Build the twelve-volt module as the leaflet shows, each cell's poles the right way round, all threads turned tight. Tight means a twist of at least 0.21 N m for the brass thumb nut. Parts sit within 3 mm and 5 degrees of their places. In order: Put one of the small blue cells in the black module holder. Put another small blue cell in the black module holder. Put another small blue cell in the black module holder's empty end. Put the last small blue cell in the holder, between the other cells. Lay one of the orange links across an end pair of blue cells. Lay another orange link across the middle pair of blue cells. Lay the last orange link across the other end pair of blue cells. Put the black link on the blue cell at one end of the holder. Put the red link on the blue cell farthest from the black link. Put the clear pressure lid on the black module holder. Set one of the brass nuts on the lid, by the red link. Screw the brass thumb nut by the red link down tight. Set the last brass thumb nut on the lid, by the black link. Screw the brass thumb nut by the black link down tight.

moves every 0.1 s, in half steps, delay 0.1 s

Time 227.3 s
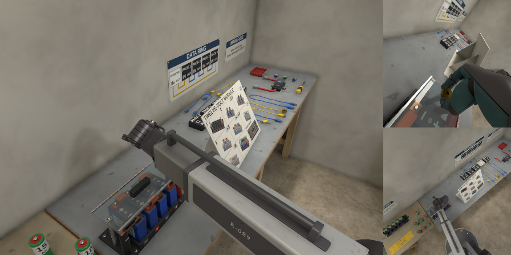C534 R474656426499600501556500583016t514531621i524557622m508567623r492529564l483531556e478606385

R506500500499552499500t504525490i498491497m497481493
R507500499499554499500t503521492i499494498m497482494
R506498497500554500500t505526490i498493498m498476491
R507498496499554501500t507521492i499497499m499482493
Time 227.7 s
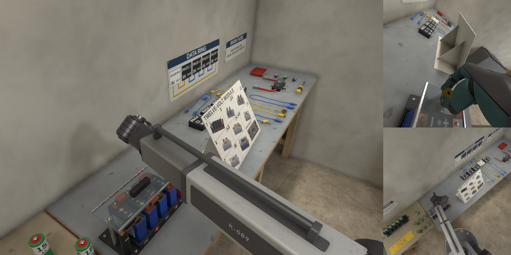C534 R474656427500600501584500554014t511531621i524554621m506568624r492529564l483531556e470606392

R509500495497554500500t508515495i499501500m499484494
R509500495497554500500t510511497i500504501m499486495
R506498492497542500500t499505499i500504501m499489497
R506498489499522501500t497502500i501506502m499490498
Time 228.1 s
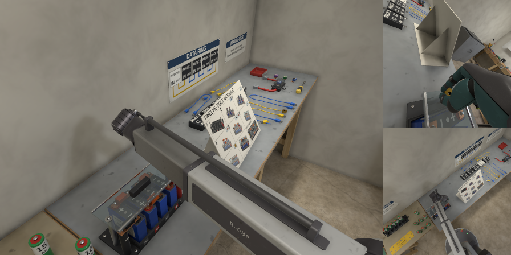C534 R475656428500600501598500518008t519536620i522550620m508568624r492529564l483531556e465606402

R505498487t497500500i501507502m498491498r499500500l501500503
Rt497499500i501508502m498492497r499501502l500500505
Rt496500500m498493498r499501504l500500506
R499500490497500500500t498501500i500501500m499496499r500500501l500500502
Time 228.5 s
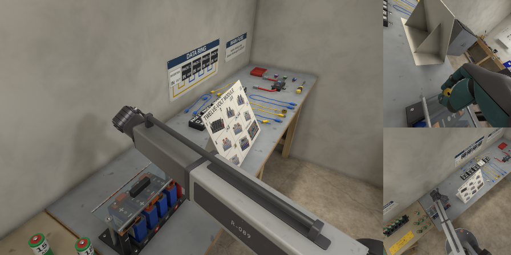C534 R476656428500600501599500513016t519532622i523557622m507568625r492529566l483531559e465606402

Rt500502499i500498499m501500500r500500497l501500498
R499502496499498501500t501502499m501501500r500500497
R499500496499496501500i499498500m501501500r500500497
R499500496499490501500t500501500m500501500l500500499
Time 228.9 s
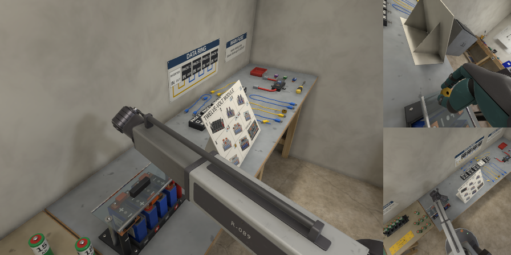C534 R475656427500600500599500513019t519531622i524559622m508570625r492529566l483531558e465606402

R497498497499482501500t499500500i499499500m500501500
R497498497499466501500t499496499i499502500m500505499
R497500497500444500500t497491500i500514501m499505499r500500505l500501504
R497500497500428500500t496489500i500517501m499503499r500501507l500500508
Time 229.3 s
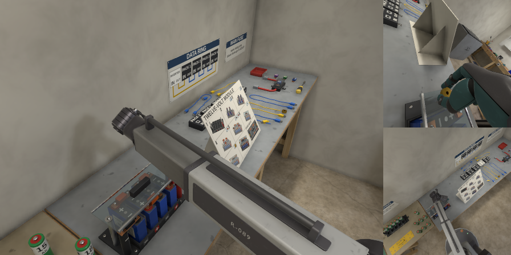C534 R475656427500600500595500532023t519529621i524561623m508573625r492529565l483531557e468606395

R497500497499420501500t497494501i499513500m499499499r500501506l500501510
R497500500499418501500t498499500i499502499l500500506
R497500500500416500500t499502500i500497499r499501503
R499502499500422500500r499501503l500501502
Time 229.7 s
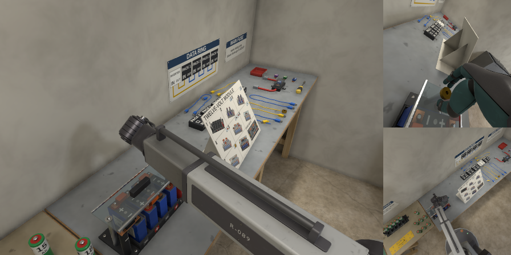C534 R475656426501600499554500584036t515522622i523573623m507573623r492530573l482531566e480606384

R499504499501432501500l500501502
R499502499501454501500r500501503l500501502
Rr500500502l500501502
R499500501501494501500
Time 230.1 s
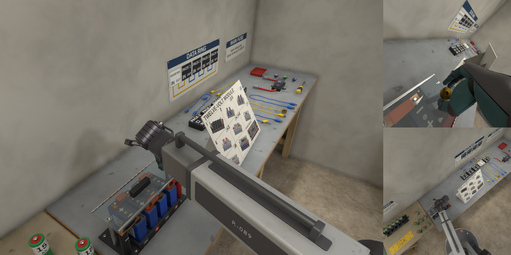C534 R475656426501600500523500597035t515523622i524572623m507573623r491532576l482532568e488606380

Rr500500501l500500503
Rl500500501
Rt500503500i500497500m500495499l500500502
Rt500506500i500494500m500494499
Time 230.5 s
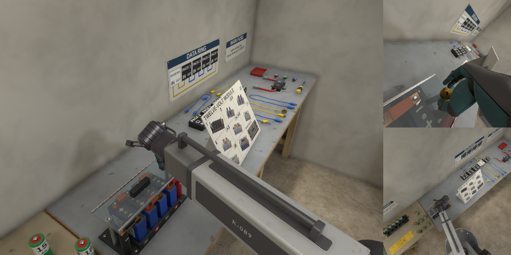C534 R474656426500600500522500598034t515523622i524572623m507572623r491532578l482532570e489606380

Rt500510500i500491500m500494500
Rt500504500i500495500m500495500
Rt500498500i500495500m500496500
Rt501508497i499496499m499496498l501500500
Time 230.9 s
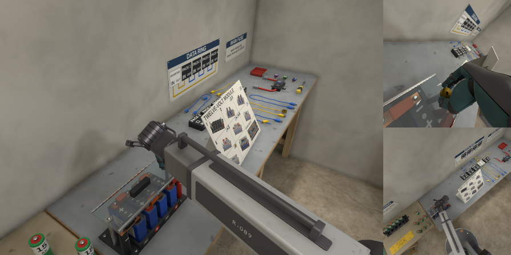C534 R474656426500600501522499598024t515526622i524564623m507567623r491532578l482532570e489606380

Rt503526490i498488497m499488495r500499496l501499497
Rt505540480i497481493m499481491l502499496
R499500501500512500500t506542477i497481493m499479490r500499496
R500500503500534500500i497481493m499478489r500499496l502500496
R501500504500548500500t506539479i497482494m498478490r500499496l501499496
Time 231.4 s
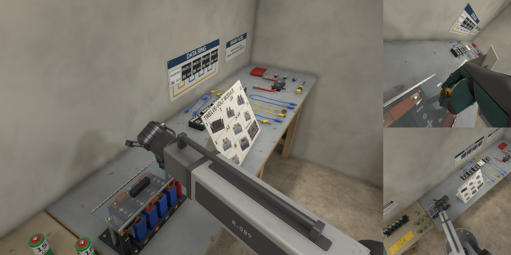C534 R474656426500600500529500596018t514530621i523560622m507566623r492531575l483531566e486606380

R503502503500554500500t507537480i498484494m497479490r500499496
R503502503499554499500t509533484i498488496m494482492r500499496l501499496
R506500503499554499500t512527489i499492498m495484494r500499496l501500496
R507500502499554499500t510522491i499496499m495485494r500499496
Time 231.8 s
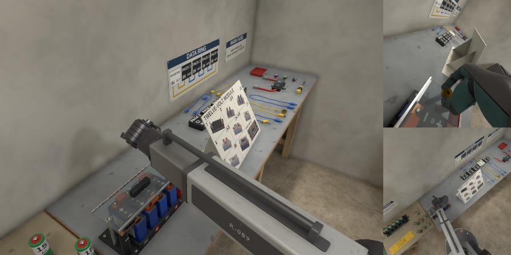C534 R474656427500600501564500577014t514533621i523556621m510567623r492529570l483530561e476606386

R510500499499554499500t503516494i500499500m497487495r500499496l500500497
R510500493497554500500t496506498m498490497r500500496
R507500493499556501500t493500500i500503501m499493498r500500496l500501498
R507500493499556499500t493498500i500505501m499494498
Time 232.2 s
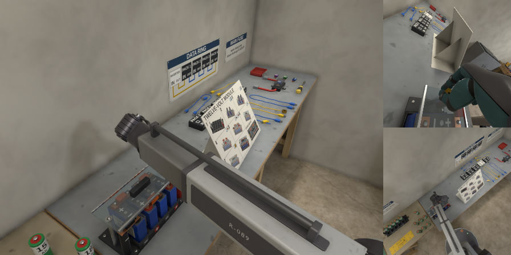C534 R474656428500600501589500545007t521539619i523554621m507568623r492529566l483530558e468606395

R507500493499554499500t494497501i501508502m499495498r500500497l501501500
R508500490497542500500t496497501r500501499l501500503
Rt498502500i500501500m499495499r500501501l501500504
Rt499511496i499494498m499493498
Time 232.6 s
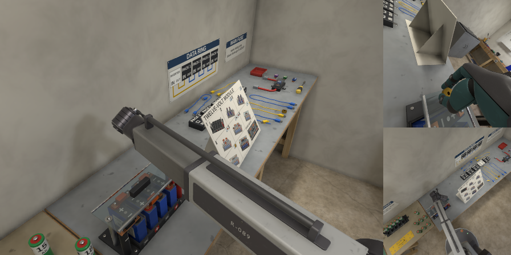C534 R475656427500600501599500513018t518531621i524561623m507569623r492529565l483531557e465606402

R500502497t500520492i498489497m500490497r499500499l500500502
Rt501526488i498486495m500486495r499500497l501500500
Rt500513495i499494498m500493498r500500498l501500500
Rt500499500i500501500m499500500r501500500l501500500
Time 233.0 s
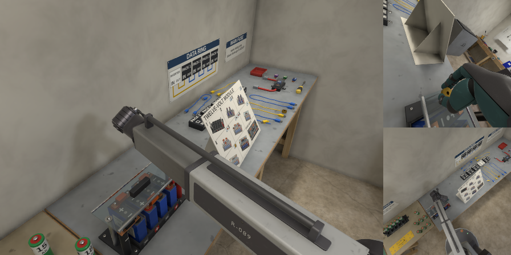C534 R475656427500600500599500513016t519533621i524559622m507568623r492529566l483531558e465606402

Rt500498501i500503501m499501500l500500501
R500500497500496500500t499498500m500501500
R500500497500490500500t499498500i500502500m500501500
R499498499499484501500i499502500m500501500
R497498500499468501500t499495500i499506500m500505500r499500501
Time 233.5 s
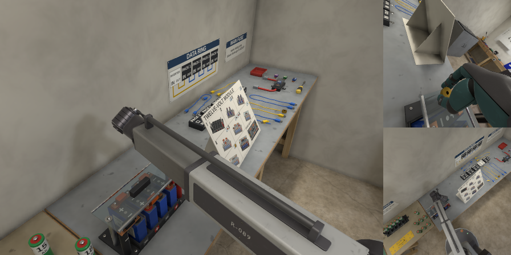C534 R475656427500600500598500519022t519529621i524563623m506570624r493529567l483531559e466606400

R497500500500444500500t498494500i499510499m500504499r499500504l500499504
R499500499500428500500t497495500i500510499m500502499r499500505l500500504
R499500499500420500500i500505500m500499499r500500506l500500506
R497500500500418500500t498499501r500500505l499502507
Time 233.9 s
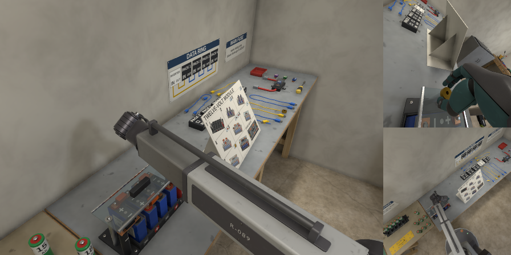C534 R475656427500600499582500558034t517524621i523572622m506574623r492529571l483530562e473606389

R497500500500418500500r500501503
R499500499501424501500r499501503l500501505
R499502499501436501500l500501504
R499504499501456501500r499501502l500501502
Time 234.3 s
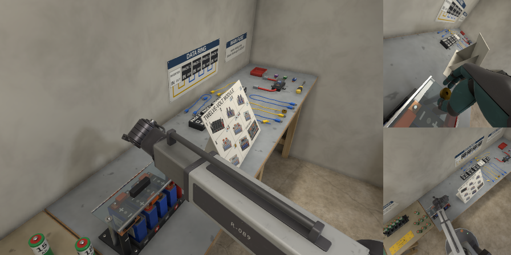C534 R475656426500600500536500593034t515523622i523572623m506573623r492530576l482532569e486606381

R500502500501480501500r500501501l500501502
hold
hold
Rt499502499m500499500
